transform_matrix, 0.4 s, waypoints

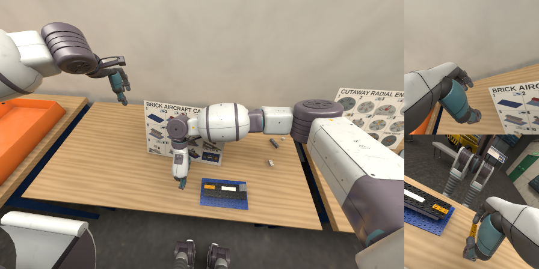R 369 113 78, 1 -4 -100, -100 6 -1, 25, tips 24 26 134, 25 88 136, 9 56 79. L 588 386 350, 0 0 -100, -93 -36 0, 69, tips 21 -13 153, 30 -103 155, 6 -102 154. Base. Camera 150 8 734, 58 7 -81, 12 -99 0
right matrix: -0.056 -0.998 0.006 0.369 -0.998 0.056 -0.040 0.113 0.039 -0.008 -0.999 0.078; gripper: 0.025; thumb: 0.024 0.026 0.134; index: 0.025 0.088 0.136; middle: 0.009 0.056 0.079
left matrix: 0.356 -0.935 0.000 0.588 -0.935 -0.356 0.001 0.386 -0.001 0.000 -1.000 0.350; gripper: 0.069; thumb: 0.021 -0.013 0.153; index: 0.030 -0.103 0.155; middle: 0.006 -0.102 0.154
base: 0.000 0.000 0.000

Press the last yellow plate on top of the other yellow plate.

right matrix: -0.015 -1.000 -0.001 0.345 -0.996 0.015 -0.083 0.028 0.083 0.000 -0.997 0.085; gripper: 0.010; thumb: 0.024 0.033 0.132; index: 0.026 0.080 0.133; middle: 0.009 0.056 0.078
left matrix: 0.356 -0.934 -0.001 0.588 -0.934 -0.356 0.002 0.386 -0.002 0.000 -1.000 0.350; gripper: 0.068; thumb: 0.021 -0.014 0.153
